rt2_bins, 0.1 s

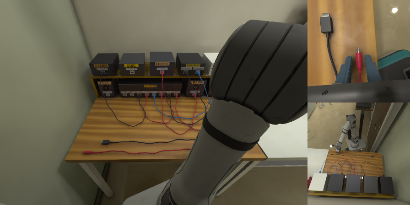R 156 -350 799, -13 -35 -93, -94 35 0, 24. Base. Head -21 41. Camera 2 119 1359, 70 -27 -66, -36 -93 0

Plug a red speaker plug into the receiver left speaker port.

0 128 128 128 128 128 128 200 128 128 128 128 128
